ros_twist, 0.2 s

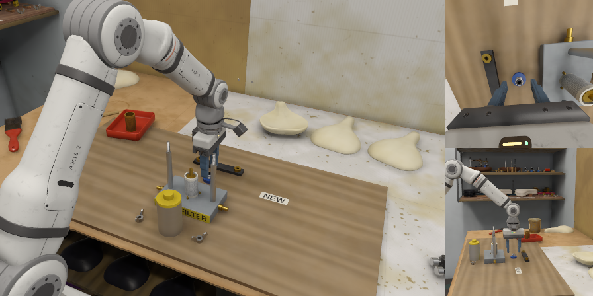R 599 -82 54, 0 0 -100, -100 1 0, 50. Base. Camera -181 -424 657, 79 31 -54, 38 -92 3

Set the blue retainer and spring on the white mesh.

twist: {linear: {x: 0.001, y: 0.000, z: -0.072}, angular: {x: 0.00, y: 0.00, z: 0.00}}
gripper: {position: 0.050}
cmd_vel: {linear: {x: 0.000, y: 0.000}, angular: {z: 0.00}}
